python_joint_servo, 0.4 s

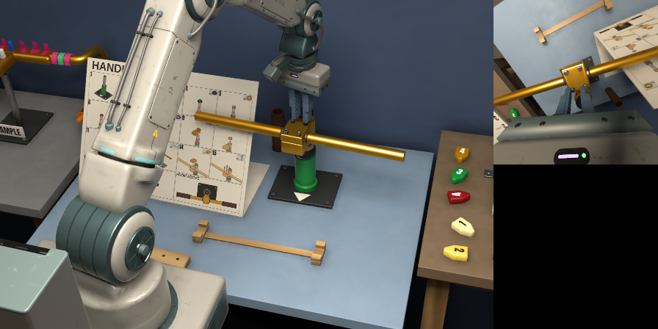R joints 10 40 -5 89 4 51 1, 613 -138 1014, 1 -1 -100, 30 95 -1, 17. Torso joints 605. Base. Camera -553 -461 1860, 73 28 -63, 31 -95 -6
arm.servo_j([0.183, 0.690, -0.089, 1.553, 0.066, 0.894, 0.013])
arm.gripper.move(0.017)
torso.move(0.605)
base.move(0.000, 0.000, 0.000)

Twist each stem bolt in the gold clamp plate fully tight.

arm.servo_j([0.335, 0.696, 0.121, 1.544, -0.103, 0.904, -0.732])
arm.gripper.move(0.020)
